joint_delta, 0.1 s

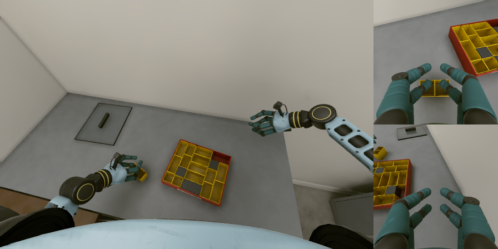R joints 21 65 -34 92 110 -54 22, 501 -271 182, 31 68 -67, 91 -42 0, 15, tips 19 -16 131, 19 16 131, -19 16 131, -19 -16 131. L joints -52 31 8 132 47 -36 60, 323 228 106, 61 -39 -69, -54 -84 0, 15, tips 19 16 131, 19 -16 131, -19 -16 131, -19 16 131. Torso joints 879. Base. Head 3 56. Camera 123 3 708, 56 3 -83, 5 -100 0

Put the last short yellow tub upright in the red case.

R500500500500500500500499t500500500i500500500m500500500r500500500 L499492503498492502503499i500500500m500500500r500501500 B500500500 E500500
